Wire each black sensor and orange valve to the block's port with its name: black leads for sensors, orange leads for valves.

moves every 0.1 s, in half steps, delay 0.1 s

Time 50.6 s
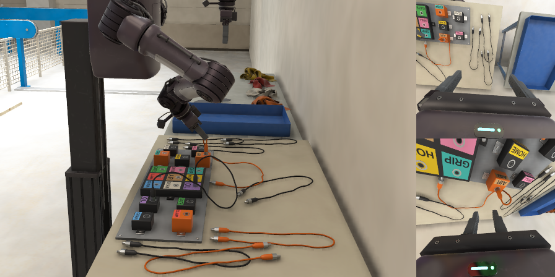C518 R502628667546580539464477590033e498564561 L521553763499600500506500600110e446469750

R531510454502514566500e470520468
R531512456498516568500e498500494
R531512458494518568500e519482509
R531516458490518567500e532476526
R529518458486518567500e543464539
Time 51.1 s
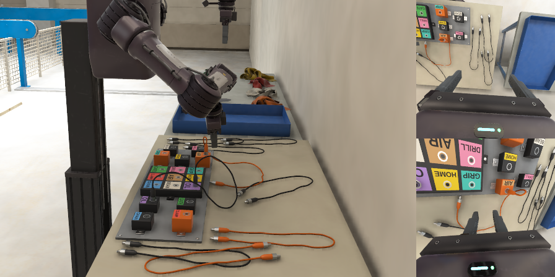C518 R511632655496594535499465594033e498564559 L520554764500600500506500600110e446469750

R526522460484516563500e549454553
R524524464483514555500e548452569
R522526469483512547500e541458582
R519524477486508533500e529470578
R513524481489506521500e516484567
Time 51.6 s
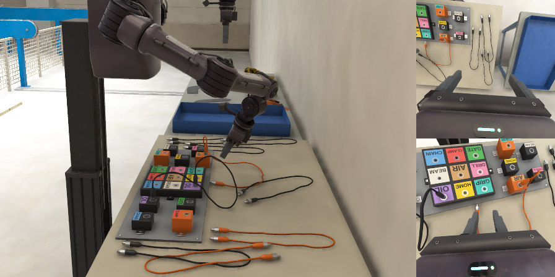C518 R519639645451583524527488596033e509553576 L520554763500600500506500600110e446469750

R509524483491504517500e506492568
R507524482493502514500e505496580
R503528480491502517500e492498605
R507530484493504512500e479504622
R516536493e472512600
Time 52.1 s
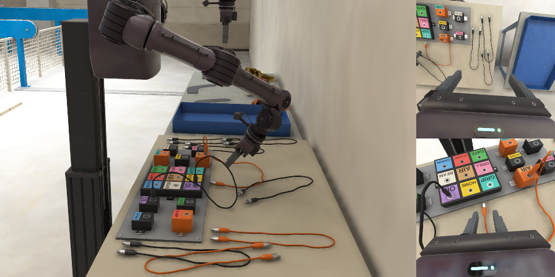C518 R521648640439576520531500595033e508552599 L520553763500600500506500600110e446469750

R512540493e477516556
R501526490e489512519
R495508490e496504504
hold
hold
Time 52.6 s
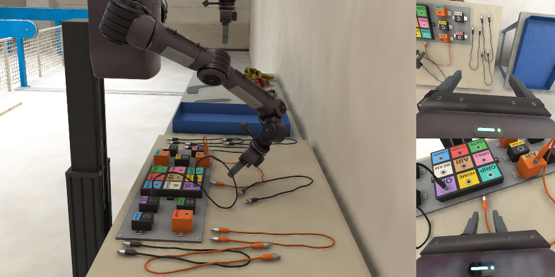C518 R523653640439577520531500595033e505555606 L520553763500600500506500600110e446469750

hold
hold
R492498499
R490496499
hold
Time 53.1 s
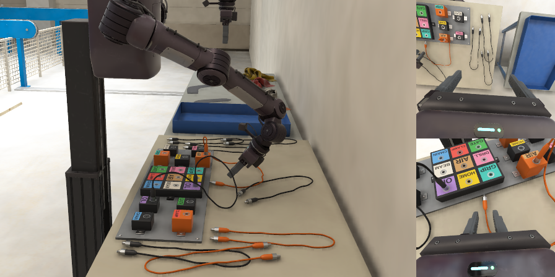C518 R523653640439577520531500595033e505555606 L520554764499600500506500600110e446469750

hold
hold
hold
R470508504e508500475
R446520509e515504449
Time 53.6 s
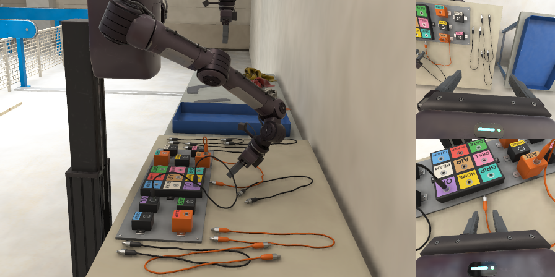C518 R521654641439577520531500595033e506555603 L520554764499600500506500600110e446469750

R448528509e506510464
R462534506e492518497
R476534503e483522523
R486528503e482520531
R494514500e488510525
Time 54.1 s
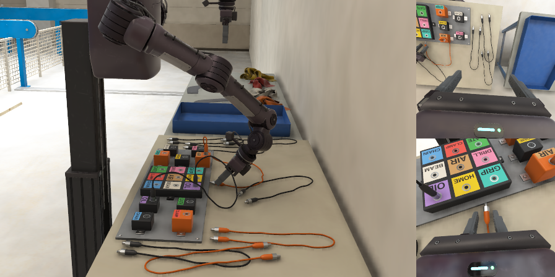C518 R512664643439577520531500595033e504559601 L520554763500600500506500600110e446469750

Re495504512
hold
R496498496500500500467
hold
R494496498
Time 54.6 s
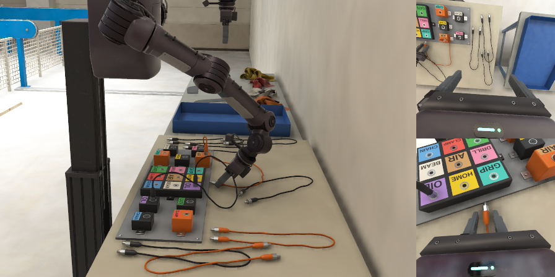C518 R513664643439577520531500595027e503560602 L520553763499600500506500600110e446469750

hold
hold
hold
hold
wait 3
R498498496
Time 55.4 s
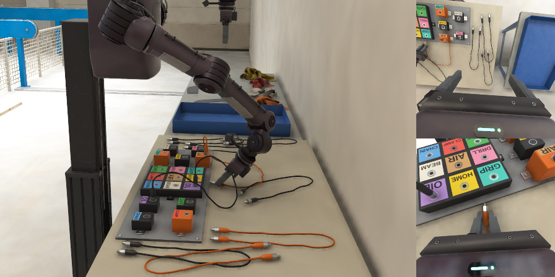C518 R513664643439577520531500595014e503560602 L520554763499600500506500600110e446469750

hold
R496496496
hold
hold
R494472496
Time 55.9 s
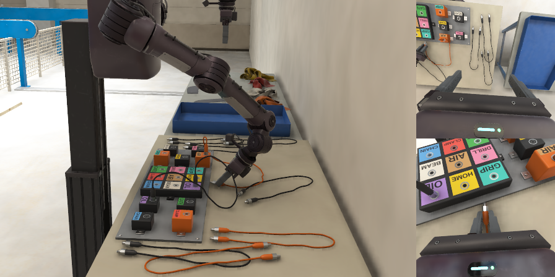C518 R513664643439577520531500595014e503560602 L520554763499600500506500600110e446469750

R490446497
R484432495504500496500
R476430494507498492500
R474430494509496483500
R468442496512492473500e490490396
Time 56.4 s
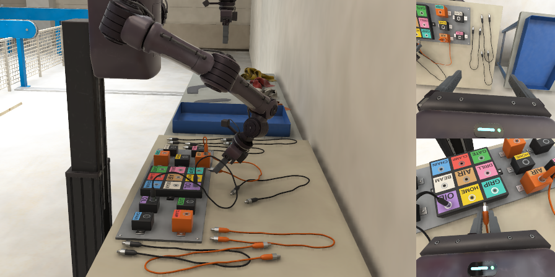C518 R509648642445580522530494595014e509553575 L520553763499600500506500600110e446469750

R466450498518490465500e471506396
R464456498519490459500e458518402
R462460496519486449500e452514407
R460464494518484441500e455502417
R458468497516482437500e457496428
